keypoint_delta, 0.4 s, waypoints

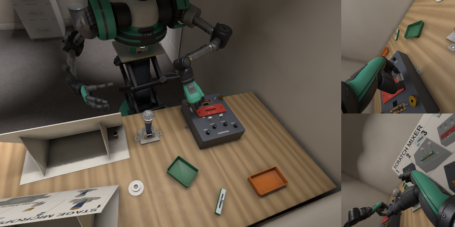R -222 531 551, 99 -16 2, 2 0 -100, 96, tips 15 -12 123, 21 106 124, 4 106 125, -13 107 122, -28 104 102. L 158 625 578, 27 96 9, -33 1 94, 9, tips 15 -30 124, 16 -63 125, 7 -45 63, -10 -41 57, -22 -42 51. Base. Camera 744, 6 76 65, 100 -8 0

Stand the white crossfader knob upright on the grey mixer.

R500500500 L556496519402507456396507473t501483495i502517494m500500500r499499499l501501500 B500500500
